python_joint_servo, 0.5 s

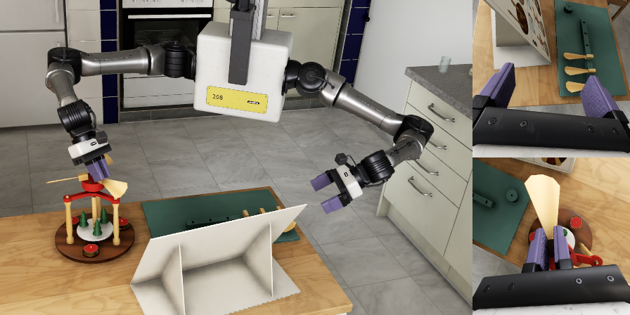R joints 96 55 -97 90 -68 57 -34, 611 -274 235, 26 51 -82, 89 -45 0, 11. L joints 36 72 -35 108 120 -57 129, 485 322 212, 27 -79 -55, -93 -35 5, 94. Torso joints 472. Base. Camera 1898 264 1101, -86 -12 -50, -18 98 9
right.servo_j([1.667, 0.952, -1.693, 1.564, -1.187, 1.003, -0.602])
right.gripper.move(0.011)
left.servo_j([0.626, 1.260, -0.618, 1.892, 2.096, -0.987, 2.248])
left.gripper.move(0.094)
torso.move(0.472)
base.move(0.000, 0.000, 0.000)

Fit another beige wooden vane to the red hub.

right.servo_j([1.682, 0.951, -1.716, 1.562, -1.173, 0.995, -0.612])
right.gripper.move(0.026)
